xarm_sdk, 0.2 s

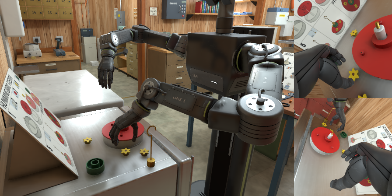R 466 -237 171, 1 0 -100, 49 87 0, 60, tips 13 3 104, 17 76 105, 3 76 105, -11 75 102, -23 76 91. L 520 56 59, 0 0 -100, -92 39 0, 44, tips 12 -11 104, 18 -68 105, 3 -68 105, -10 -69 102, -23 -70 92. Base. Camera 757 639 443, -45 -82 -35, -88 48 1
right.set_servo_cartesian([466.3, -237.1, 171.1, 179.9, 0.5, 150.3])
right.set_gripper_position(636)
right.move_thumb(12.6, 2.7, 104.1)
right.move_index(17.5, 75.6, 105.1)
right.move_middle(3.1, 75.6, 105.1)
right.move_ring(-10.9, 75.4, 102.3)
right.move_little(-22.6, 76.2, 91.3)
left.set_servo_cartesian([519.8, 56.3, 58.9, 179.9, -0.2, -113.2])
left.set_gripper_position(468)
left.move_thumb(12.1, -10.9, 104.4)
left.move_index(17.6, -67.8, 105.3)
left.move_middle(3.4, -67.9, 104.8)
left.move_ring(-10.4, -69.0, 102.2)
left.move_little(-22.8, -70.0, 91.8)
base.move(0.0, 0.0, 0.0)

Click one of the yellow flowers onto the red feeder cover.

right.set_servo_cartesian([466.2, -237.3, 171.0, 179.9, 0.5, 150.3])
right.move_thumb(12.7, 1.9, 104.3)
right.move_index(17.2, 75.5, 105.1)
right.move_middle(3.1, 75.4, 105.2)
right.move_ring(-10.9, 75.1, 102.2)
right.move_little(-23.5, 76.8, 91.4)
left.set_servo_cartesian([519.8, 56.6, 49.2, 179.9, -0.2, -113.2])
left.set_gripper_position(469)
left.move_thumb(12.2, -10.6, 104.4)
left.move_index(17.6, -67.9, 105.3)
left.move_middle(3.4, -68.0, 104.8)
left.move_ring(-10.4, -68.8, 102.2)
left.move_little(-22.8, -69.8, 92.2)
base.move(-0.1, 0.0, 0.0)
